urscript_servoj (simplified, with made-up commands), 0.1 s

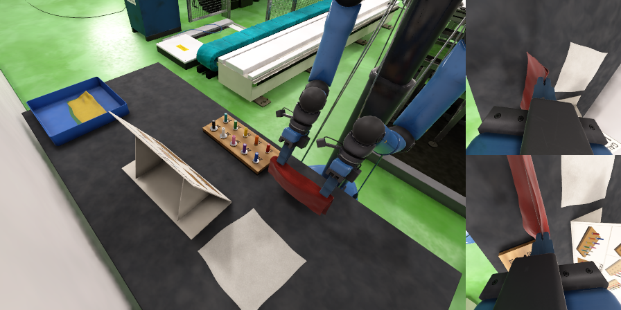R joints -28 20 104 -8 -104 -70, 551 2 149, 37 4 -93, 93 8 37, 2. L joints -7 11 117 -5 -107 100, 536 173 149, 37 3 -93, 93 8 37, 2. Torso joints 725. Base. Camera 1040 310 786, -43 -50 -75, -78 62 3
right: servoj([-0.4928, 0.3440, 1.8183, -0.1455, -1.8084, -1.2266])
right: rq_move(249)
left: servoj([-0.1299, 0.1885, 2.0469, -0.0793, -1.8662, 1.7517])
left: rq_move(249)
set_torso([0.725])
set_base([0.000, 0.000, 0.0000])

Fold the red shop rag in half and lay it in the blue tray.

right: servoj([-0.4961, 0.3387, 1.8945, -0.1843, -1.8032, -1.2471])
right: rq_move(255)
left: servoj([-0.1536, 0.1982, 2.1060, -0.1094, -1.8605, 1.7569])
left: rq_move(255)
set_base([0.000, 0.000, -0.0001])
